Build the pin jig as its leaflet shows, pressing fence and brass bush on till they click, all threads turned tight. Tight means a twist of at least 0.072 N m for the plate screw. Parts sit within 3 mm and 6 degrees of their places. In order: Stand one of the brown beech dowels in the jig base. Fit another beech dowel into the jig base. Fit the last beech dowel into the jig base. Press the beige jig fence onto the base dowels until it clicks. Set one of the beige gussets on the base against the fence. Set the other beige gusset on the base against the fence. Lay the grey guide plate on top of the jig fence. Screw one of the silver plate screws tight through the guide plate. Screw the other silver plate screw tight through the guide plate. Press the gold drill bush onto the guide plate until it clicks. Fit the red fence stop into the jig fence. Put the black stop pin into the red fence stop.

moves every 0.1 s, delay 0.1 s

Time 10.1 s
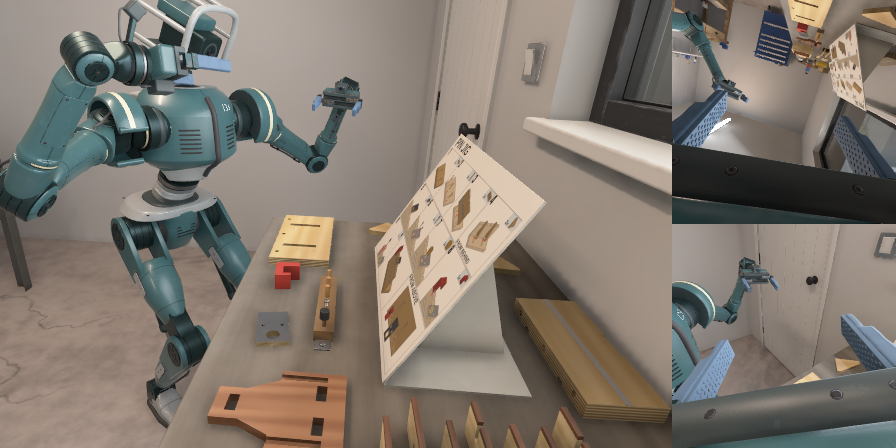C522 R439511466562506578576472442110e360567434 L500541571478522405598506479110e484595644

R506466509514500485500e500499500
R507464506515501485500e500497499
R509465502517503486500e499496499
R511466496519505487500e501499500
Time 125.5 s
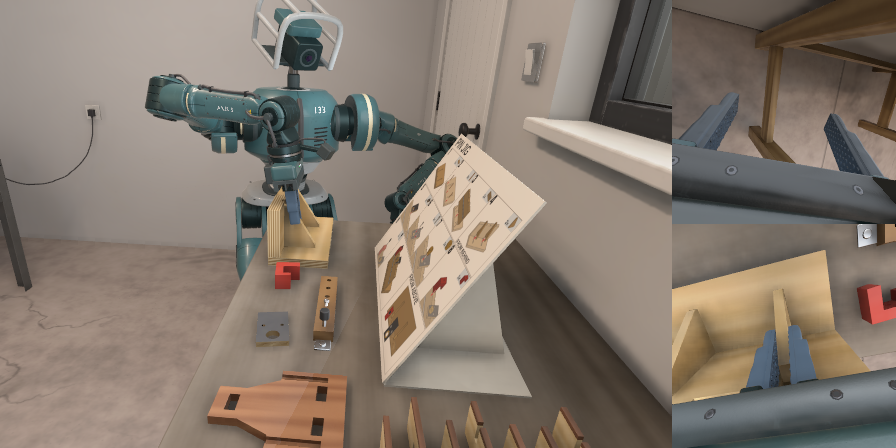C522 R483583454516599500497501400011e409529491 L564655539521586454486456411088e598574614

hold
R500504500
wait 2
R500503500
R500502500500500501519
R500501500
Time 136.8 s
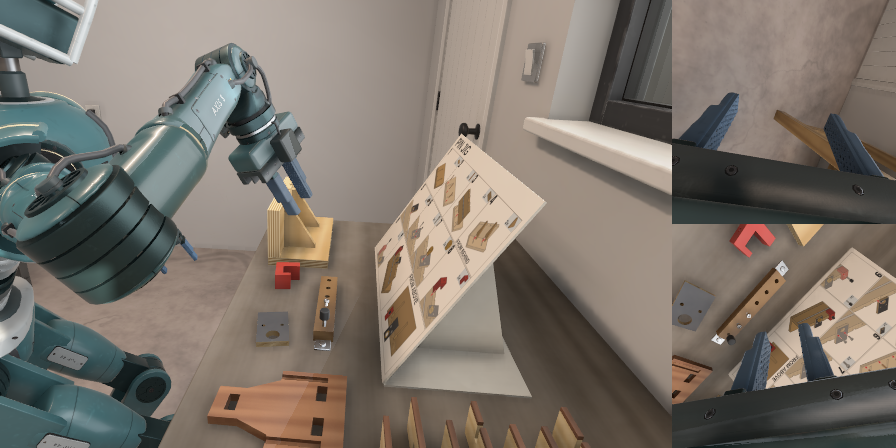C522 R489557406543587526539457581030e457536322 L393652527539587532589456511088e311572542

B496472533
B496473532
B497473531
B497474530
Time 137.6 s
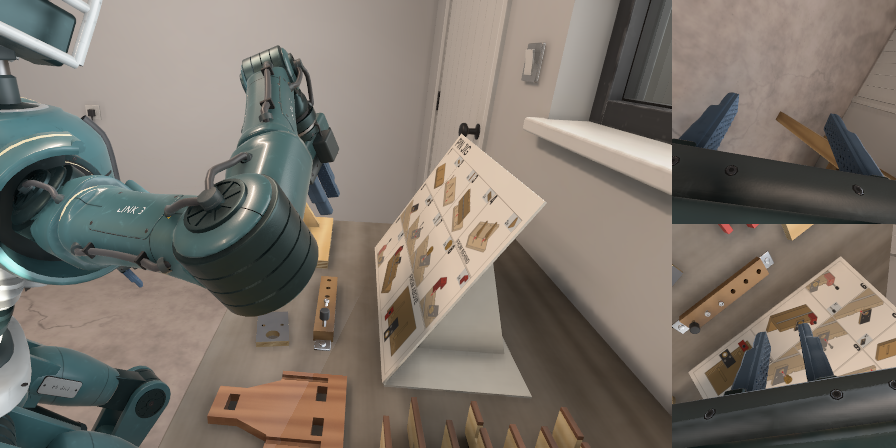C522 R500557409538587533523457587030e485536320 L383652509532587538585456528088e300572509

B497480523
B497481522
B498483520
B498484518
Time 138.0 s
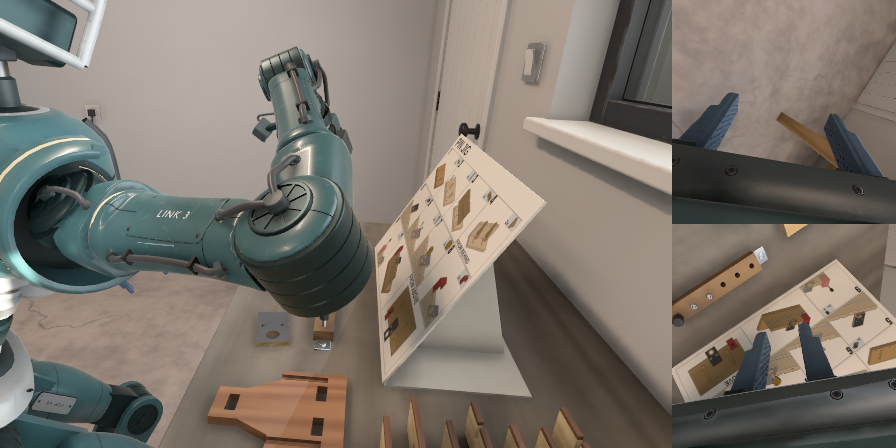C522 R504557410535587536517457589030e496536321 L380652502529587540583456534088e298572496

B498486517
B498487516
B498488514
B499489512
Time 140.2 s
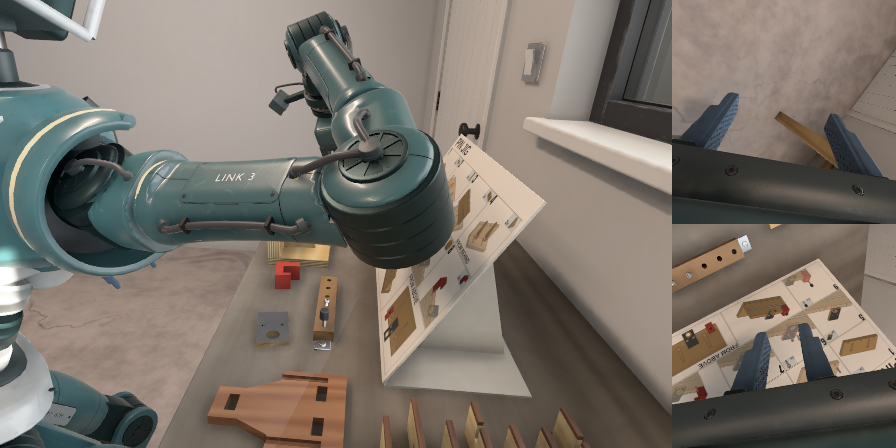C522 R510545412532586539508457590030e511526323 L378640493525587543580456541088e296562477

R500480500e500479500 L500479500e500479500
R500479500e500479500 L500479500e500479500
R499480500e500480500 L500480500e500480500
R500480500e500480500 L500480500e500480500
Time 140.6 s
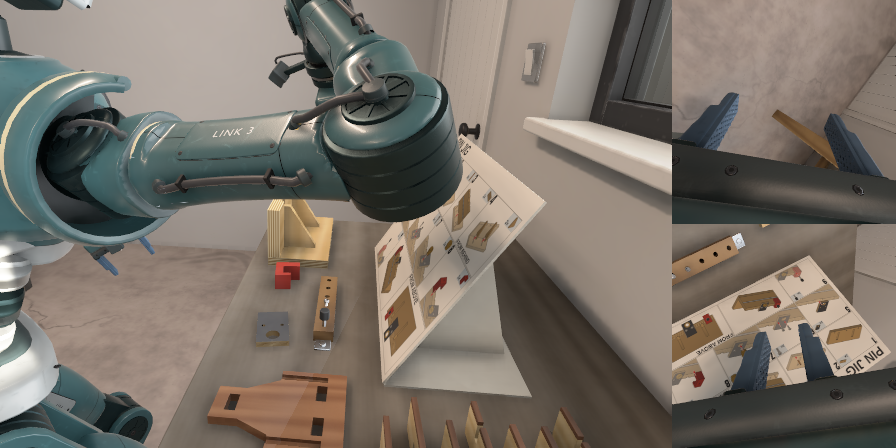C522 R510535412532587539508457590030e511515323 L378630493525587543580456541088e296550477

R500479500e500479500 L500479500e500479500
R500479500e500479500 L500479500e500479500
R500481500e500480500 L500481500e500480500
R500481500e500480500 L500481500e500480500
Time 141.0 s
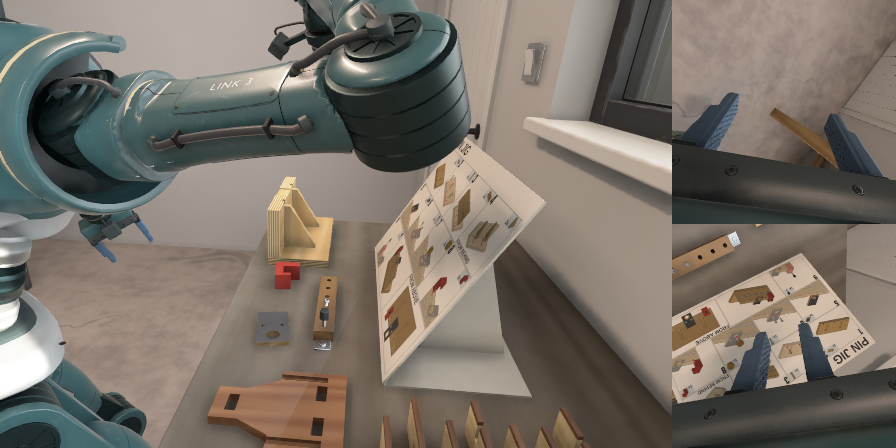C522 R510527412532587539508457590030e511508323 L378622493525587543580456541088e296543477

R500479500e500479500 L500480500e500480500
R500479500e500479500 L500479500e500480500
R500481500e500480500 L500480500e500480499
R500479500e500479500 L500479500e500479500
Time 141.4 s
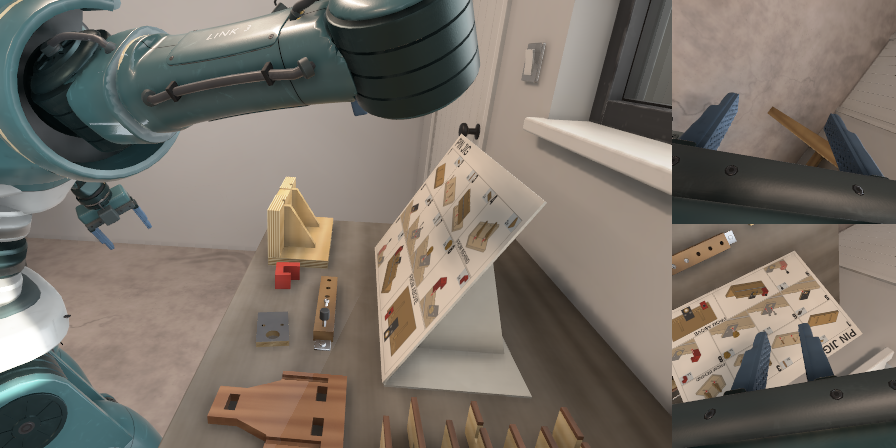C522 R510518412532587539508457590030e511499323 L378613493525587543580456541088e296535477

R500478500e500479500 L500479500e500479500
R500480500e500480500 L500480500e500480500
R500481500e500480500 L500481500e500480500
R500483500e500481499 L500483500e500482499
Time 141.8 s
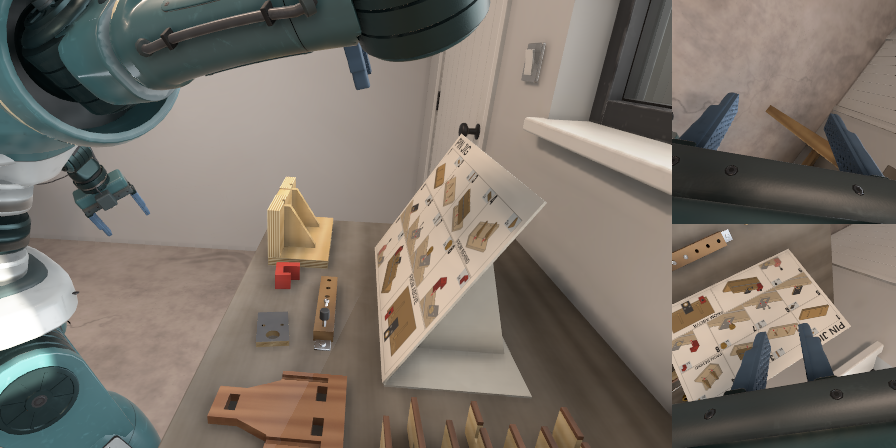C522 R510509412532587539508457590030e511490323 L378604493525587543580456541088e296525477

R500487500e500483499 L500487500e500486498
R500493500e500490499 L500493500
hold
hold
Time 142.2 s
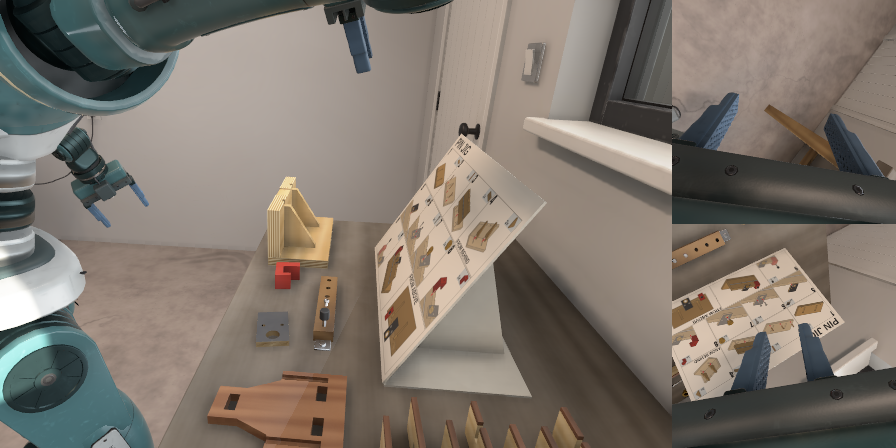C522 R510504412532587539508457590030e511483323 L378600493525587543580456541088e296519477

L500499500
hold
hold
R489504500502506501503
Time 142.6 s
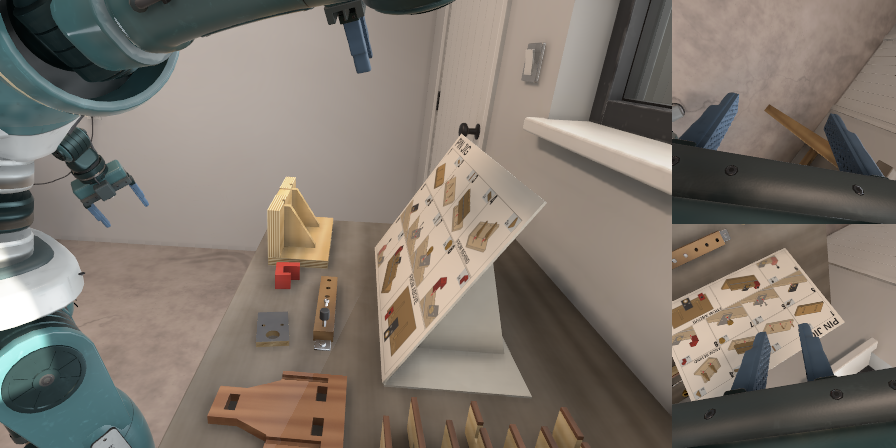C522 R510504412532587539508457590030e510483323 L378600493525587543580456541088e296519477

R478508501505514502509
R474509507507520504500
R477511515509524505507
R486523524510526506500
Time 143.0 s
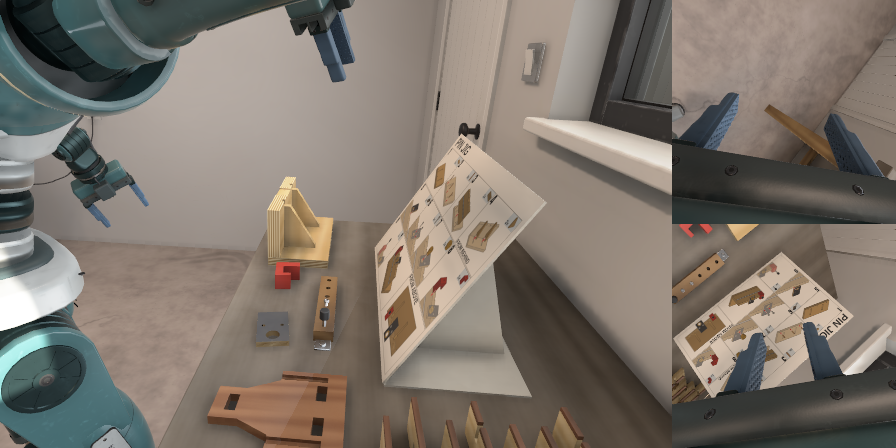C522 R500509416538584538534449579046e512478330 L378599493525587543580456541088e296519477

R496533528511525507506e506490533
R501528520508517506500
R502517509504508503500
R502512504503504502500
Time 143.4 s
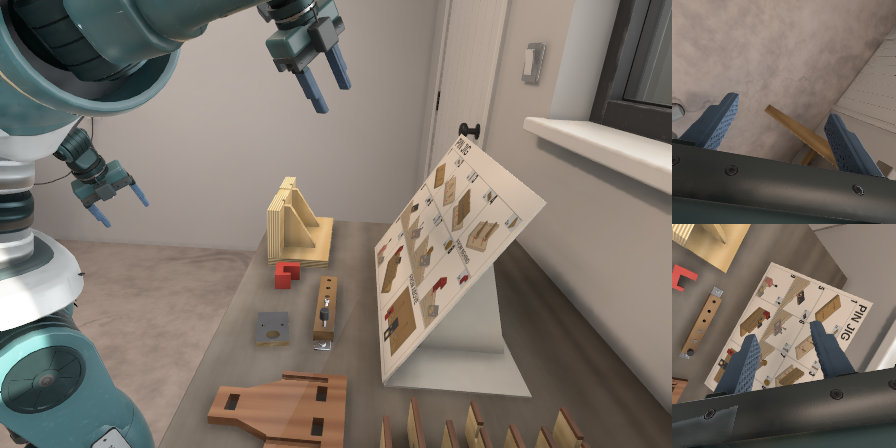C522 R500519424542583537556445562052e515476339 L378600493525587543580456541088e296519477

R502511503502503502500e503510503
R502512504502504502500e508525505
R502512504502504502500e509538509
R502512503502504502500e507542510
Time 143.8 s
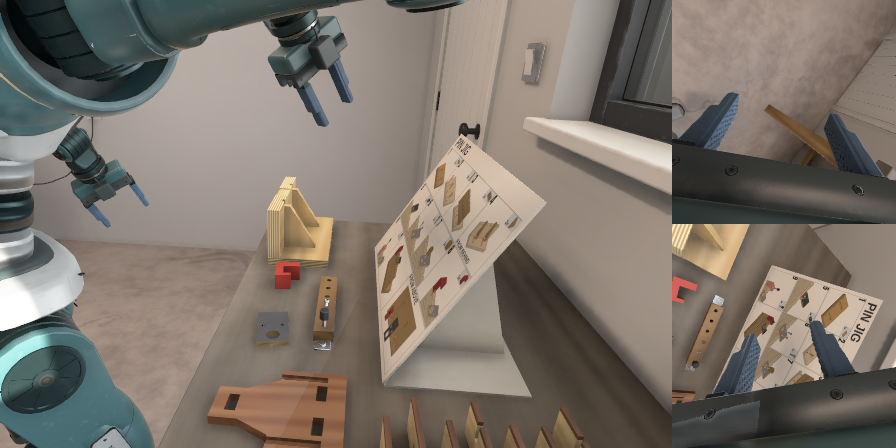C522 R500524426541583537561444556052e517481341 L378600493525587543580456541088e296519477

R503511503502504501500e504541509 Le501500500
R502512503502504502504e501539507
R503518502503504503500e498540503
R504524501503506503500e496544500
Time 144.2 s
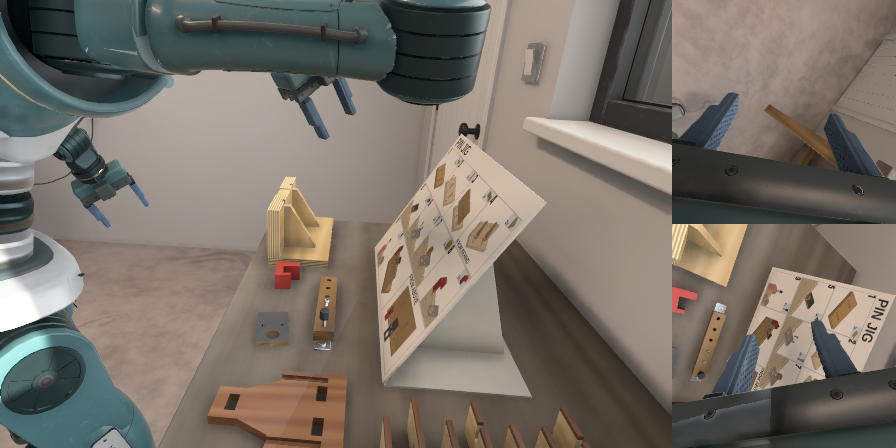C522 R502531427541583538567444550056e519504345 L378600493525587543580456541088e296519477

R505528500504507504500e492544496
R505530499504507504505e490542491
R504535495504507505500e486539483
R503541491505507507500e481536473
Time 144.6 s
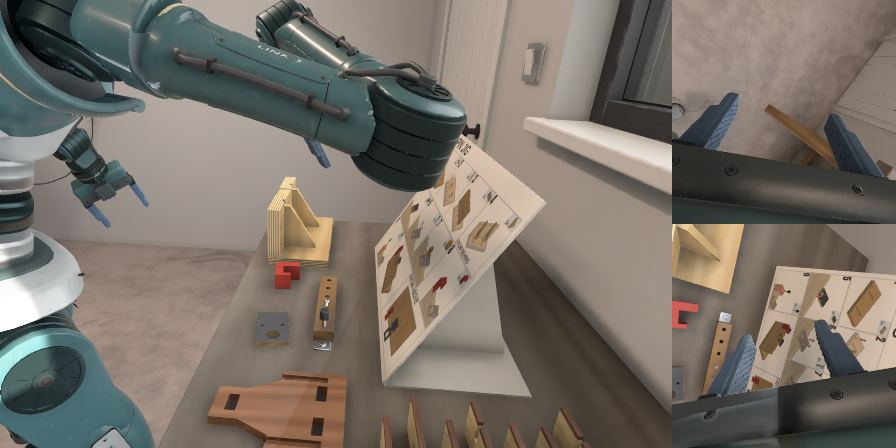C522 R504544427540583539575446539061e514522341 L378599493525587543580456541088e296519477

R502544488505507509505e478533466
R499543484505506509500e475528464
R496542482505506509500e472523463
R493540479504506510500e472515461
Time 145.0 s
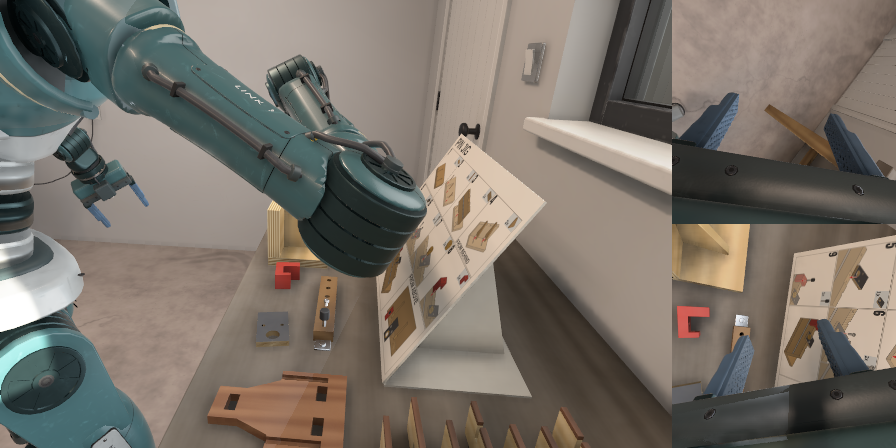C522 R504562420533584542585454526066e503534326 L378599493525587543580456541088e296519477

R489539475503505512500e472507459
R485538471503504513500e472498457
R480536468503503514500e468495457
R475533467503503516500e454505459
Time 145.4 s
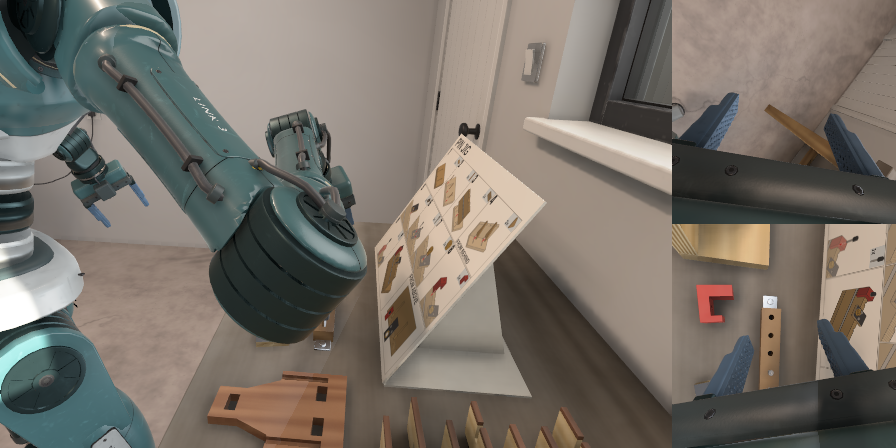C522 R499577411521586545593467519066e493535313 L378600493525587543580456541088e296519477

R469529466502504518500e441515464
R465525465501503519500e435515469
R466515471501502516500e443509478
R472506479500502511500e457505486
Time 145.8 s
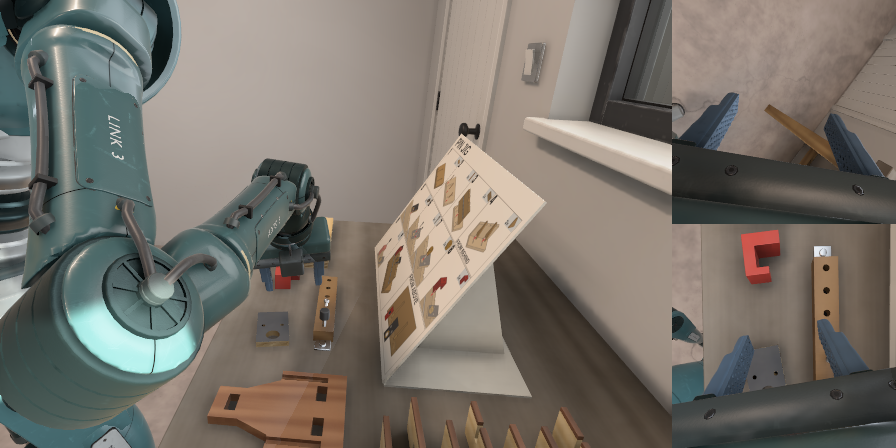C522 R485588397500587549599492514066e469539298 L378600493525587543580456541088e296519477

R482501489500501507500e476502494
Re492501498
hold
hold
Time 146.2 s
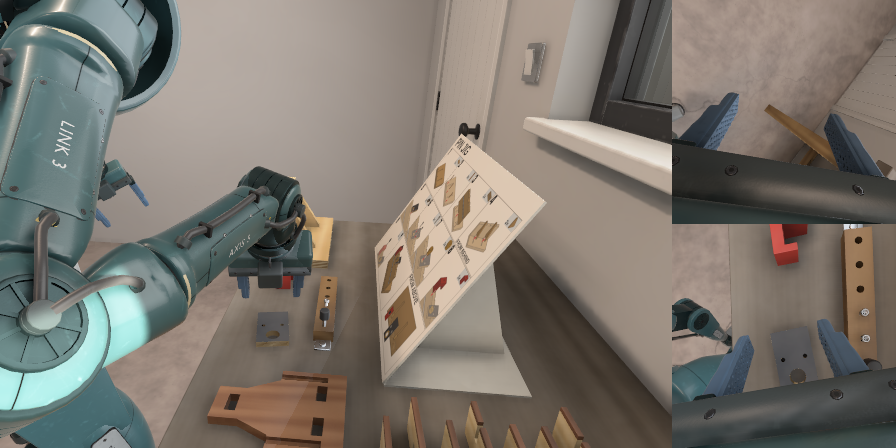C522 R479589393494586550599500512066e456540295 L378599493525587543580456541088e296519477

hold
hold
R500501500
R499501500
hold
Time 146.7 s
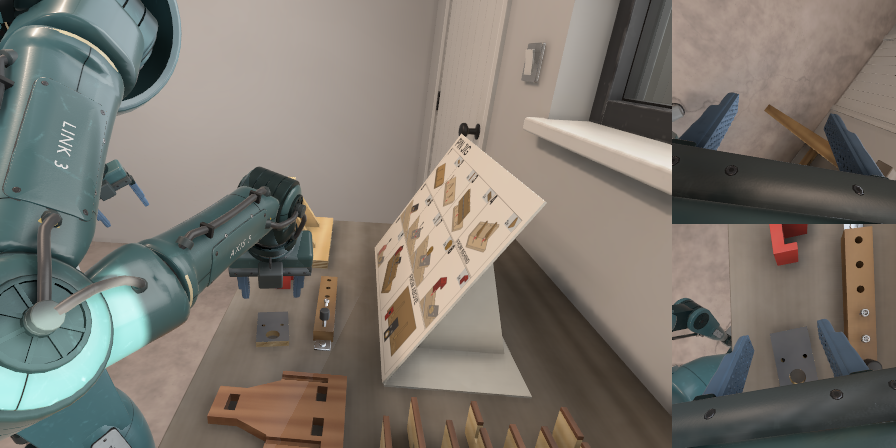C522 R479589393494587550599500512066e457541295 L378599493525587543580456541088e296519477

hold
hold
R501507501
R501514503
R501516502
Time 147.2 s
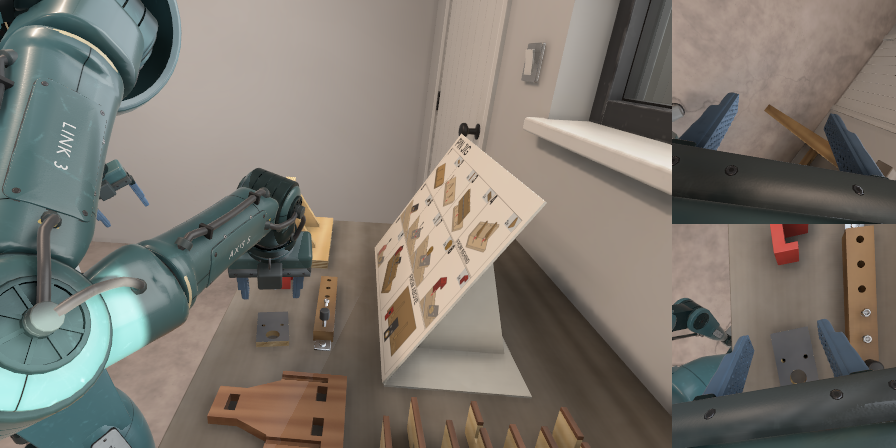C522 R479591393494587550599500512066e456542296 L378599493525587543580456541088e296519477

R501516501
R500516500
R500514500
R500508500
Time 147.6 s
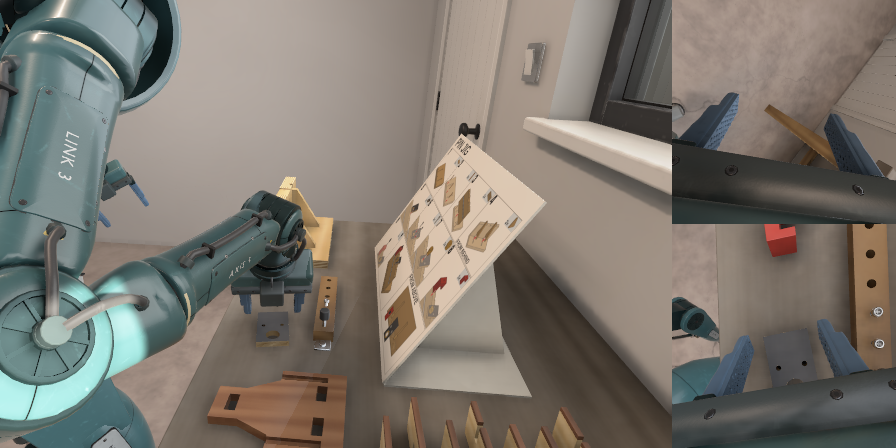C522 R479598394494587550599500512066e455544297 L378599493525587543580456541088e296519477

hold
hold
R500500499500500500460
R500500499500500500460
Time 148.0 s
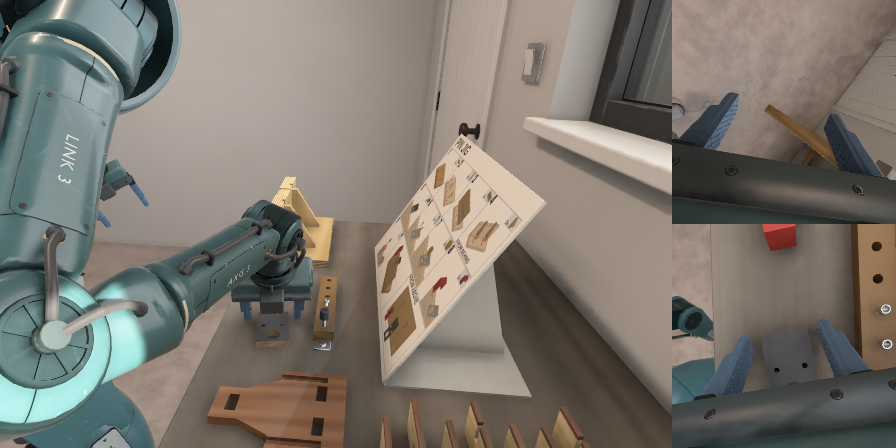C522 R479599394494587550599500512062e455544297 L378599493525587543580456541088e296519477

R500500500500500500460
R500500500500500500460
R500500500500500500490
R500500500500500500490
R500500500500500500490
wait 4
R500487500
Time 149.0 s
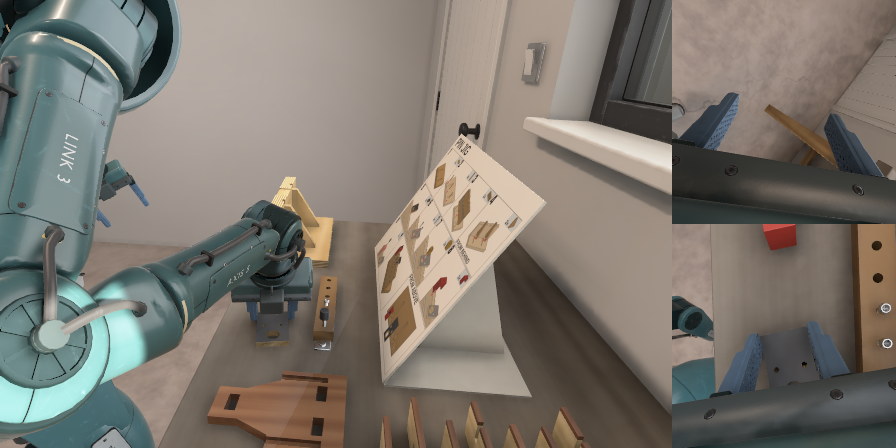C522 R479599394494586550599500512047e455544297 L378599493525587543580456541088e296519477

R501474502499499500500
R505466510497496501500e531497508
R510462520496492502500e552500521
R511457527495489501500
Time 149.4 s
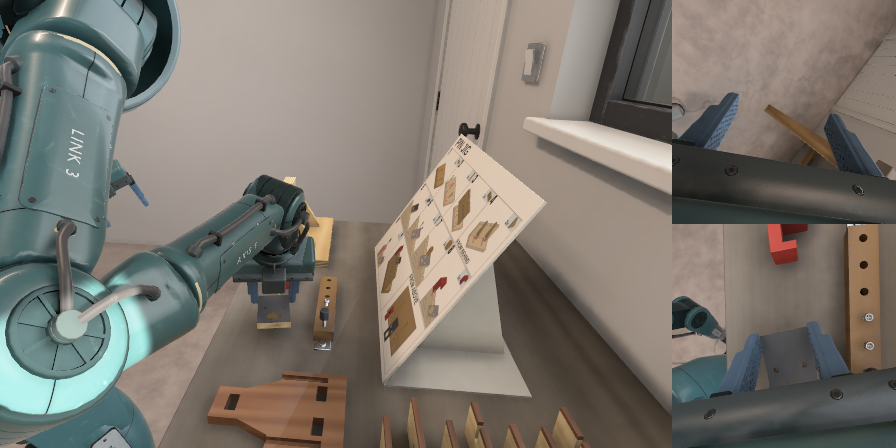C522 R481588396491588547599501516047e467543300 L378599493525587543580456541088e296519477

R508454529495487499500e567492539
R503455526497487498500e559486539
R499459523498488498500e548484537
R497463521499486496500e538488539
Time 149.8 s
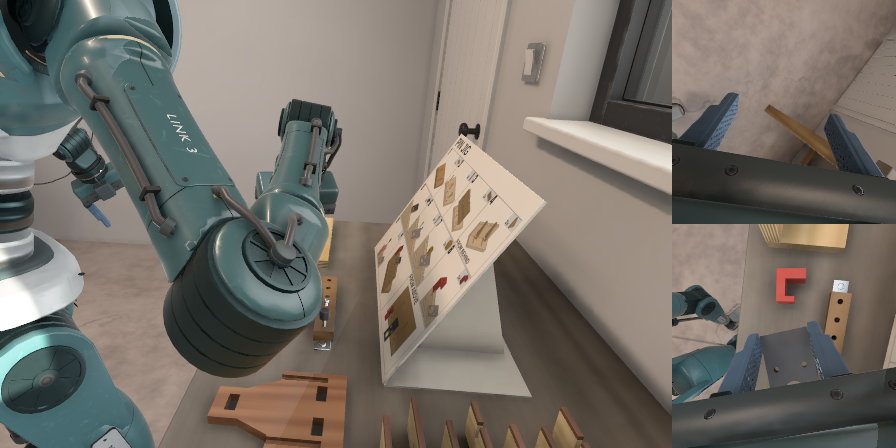C522 R483569408484591539594502534047e493538316 L378600493525587543580456541088e296519477

R496469519500479491500
R494475518502473488500
R494479519502471487500
R497484519502471486500
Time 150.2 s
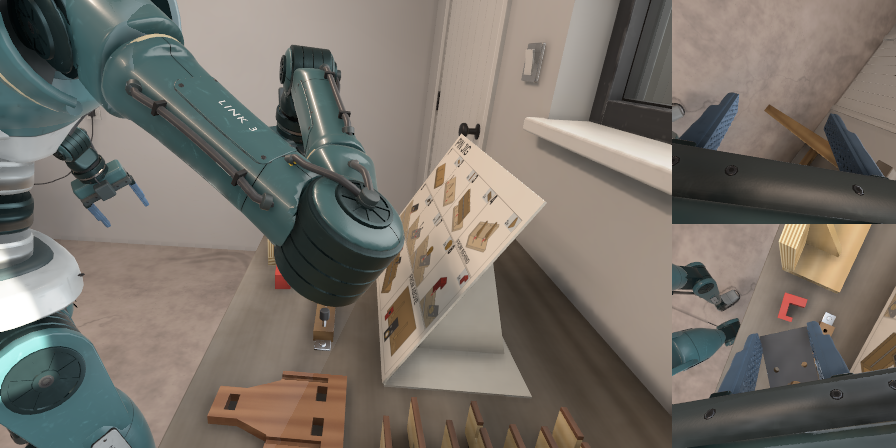C522 R481556416485593533577490564047e504537334 L378599493525587543580456541088e296519477

R502490520502471486500
R505494521501471487500e512489530
R506498521500471487500e515480525
R506501519500471486500e511483522
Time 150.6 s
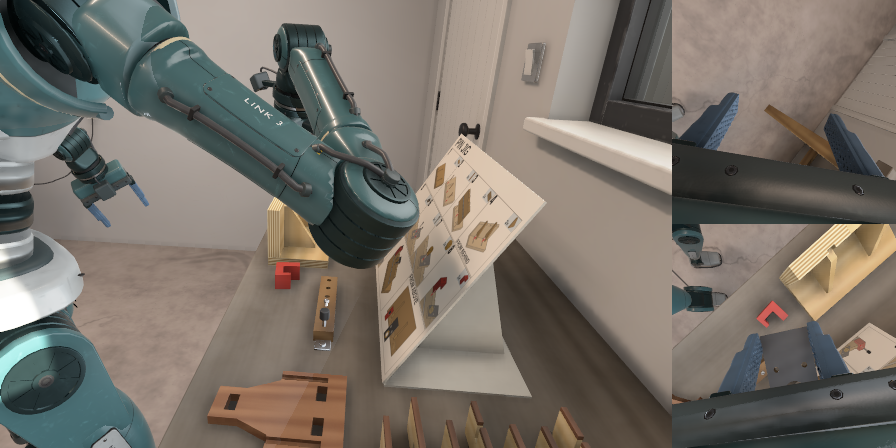C522 R482552423490595529544478587047e509536345 L378599493525587543580456541088e296519477

R506502519500471487500e506492521
R506502519500471487500
R506502519500471486500
R505503519500471487500
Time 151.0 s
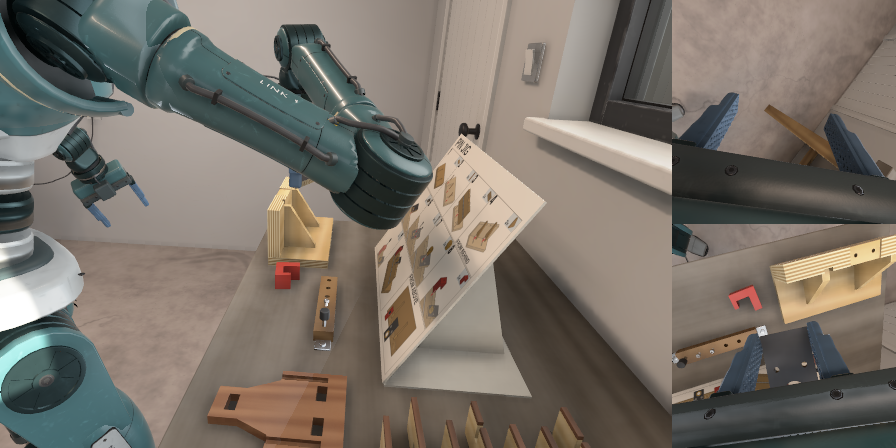C522 R485553432498597525497475597047e512531354 L378599493525587543580456541088e296519477

R503503517498471488500
R502503516496470488500
R502503515495470488500e504486520
R502504513494471488500e505482518
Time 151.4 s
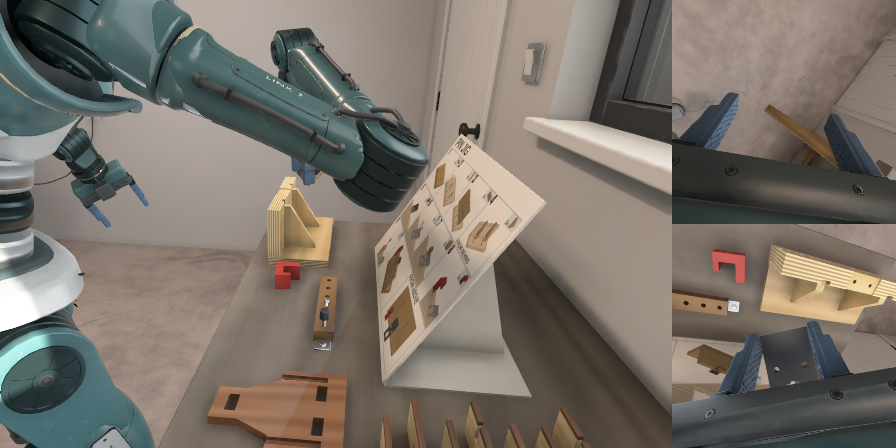C522 R487555440507597522446485583047e513527366 L378599493525587543580456541088e296519477

R501504513493471489500
R501504513493471489500
R501504514494470489500
R501504514494470489500
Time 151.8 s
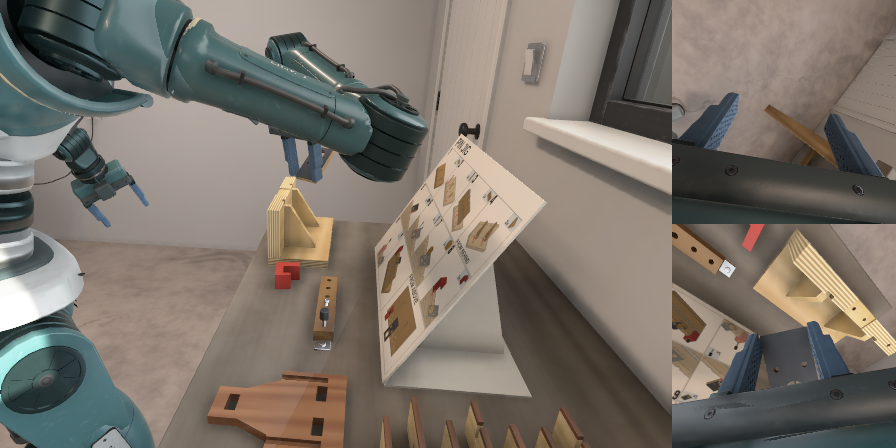C522 R488557445514598517418503557047e514524372 L378599493525587543580456541088e296519477

R500504514493471489500
R499503514493471489500
R499503513493471489500
R498503512492471490500
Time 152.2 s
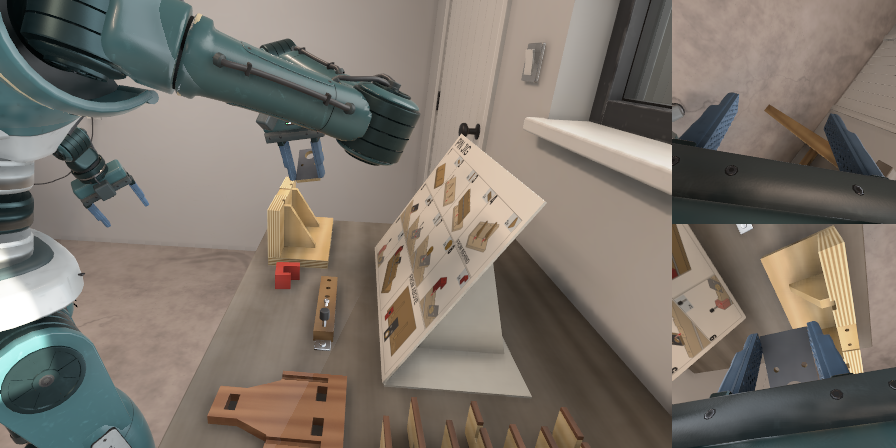C522 R488558452524596515403522514047e513521380 L378599493525587543580456541088e296519477

R497503512488471492500
R496502511486472493500
R495502510485472493500e493487521
R495502510485472493500e493484521
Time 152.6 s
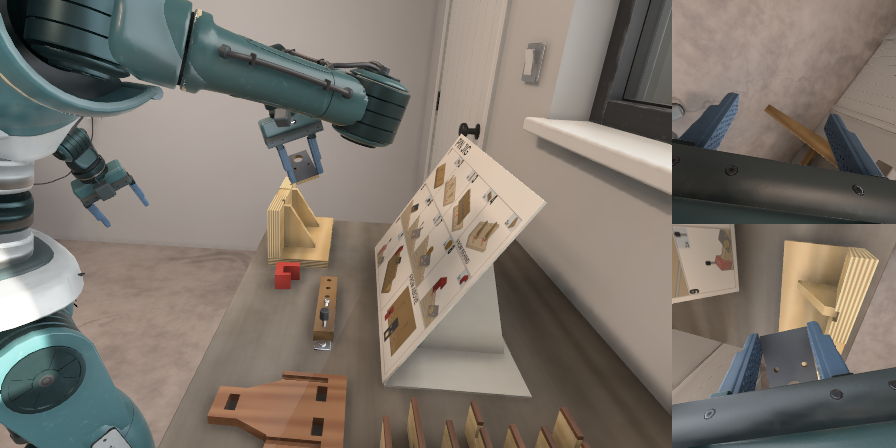C522 R487560457531595509413532463047e510515391 L378599493525587543580456541088e296519477

R496501510485473493500e492477523
R496501510485473493500e492479520
R495501510486472494500
R494501510485472494500
